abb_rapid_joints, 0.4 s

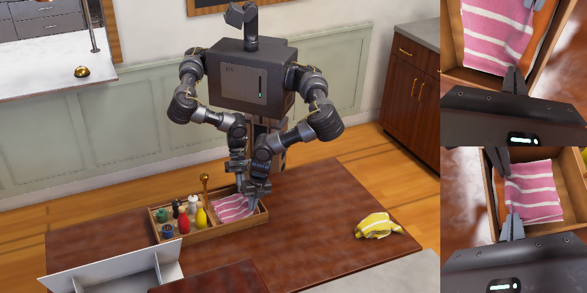R joints 88 -16 -117 110 -67 -50 -14, 418 114 49, 54 34 -77, 70 -69 19, 2. L joints 98 31 -123 112 -52 -10 33, 497 196 48, 13 -13 -98, -71 68 -19, 3. Torso joints 768. Base. Camera 1712 731 1272, -72 -39 -57, -45 89 -4
T_ROB_R: MoveAbsJ [87.9,-16.1,-116.9,110.1,-67.5,-50.1,-14.2], vmax, fine, tool0;
T_ROB_R: g_MoveTo 2.2;
T_ROB_L: MoveAbsJ [98.2,30.5,-122.8,112.1,-51.7,-9.7,33.4], vmax, fine, tool0;
T_ROB_L: g_MoveTo 2.5;
Set_torso [767.7];
Set_base [0.0,0.0,0.0];

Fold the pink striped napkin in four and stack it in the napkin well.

T_ROB_R: MoveAbsJ [85.7,-12.9,-114.8,110.3,-64.0,-50.3,-19.0], vmax, fine, tool0;
T_ROB_R: g_MoveTo 3.6;
T_ROB_L: MoveAbsJ [98.1,28.5,-123.4,110.0,-53.8,-6.7,34.0], vmax, fine, tool0;
T_ROB_L: g_MoveTo 3.8;
